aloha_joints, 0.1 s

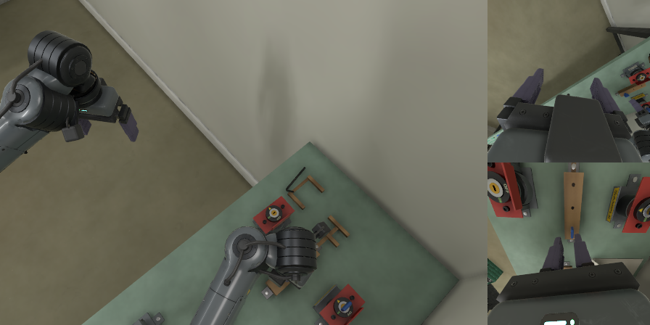R joints -7 8 20 99 65 -101 126, 309 -475 111, 1 0 -100, -49 -87 0, 24. L joints 33 -16 -38 77 23 -115 19, 504 -73 293, 0 0 -100, 0 -100 0, 94. Torso joints 602. Base. Camera 175 -411 910, 43 7 -90, 16 -99 0
[0.579, -0.276, -0.666, 1.352, 0.395, -1.999, 0.335, 1.00, -0.116, 0.144, 0.347, 1.724, 1.126, -1.766, 2.203, 0.25, 0.602, 0.000, 0.000, 0.000]

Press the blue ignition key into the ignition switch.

[0.579, -0.276, -0.667, 1.352, 0.395, -1.998, 0.336, 1.00, -0.088, 0.088, 0.404, 1.668, 1.183, -1.692, 2.239, 0.25, 0.602, 0.000, 0.000, 0.000]
